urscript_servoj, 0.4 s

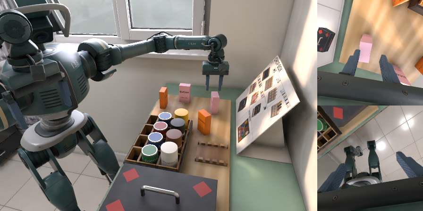R joints 143 44 -103 114 -46 98 -111, 314 -161 342, 0 0 -100, 0 -100 0, 110. L joints 94 71 -85 75 -90 98 -56, 469 510 151, 0 -1 -100, -87 -49 0, 44. Torso joints 352. Base. Camera 832 -353 638, -53 66 -53, 80 60 -5
servoj([2.4994, 0.7720, -1.7895, 1.9943, -0.7944, 1.7136, -1.9367]) # right
rq_move(0) # right
servoj([1.6343, 1.2334, -1.4871, 1.3114, -1.5761, 1.7116, -0.9821]) # left
rq_move(153) # left
set_torso([0.352])
set_base([0.000, 0.000, 0.0000])

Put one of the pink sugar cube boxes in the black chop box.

servoj([2.4989, 0.7711, -1.7898, 1.9935, -0.7942, 1.7139, -1.9369]) # right
servoj([1.6121, 1.2135, -1.4952, 1.2458, -1.5919, 1.6807, -0.9843]) # left
set_base([0.000, 0.000, -0.0001])
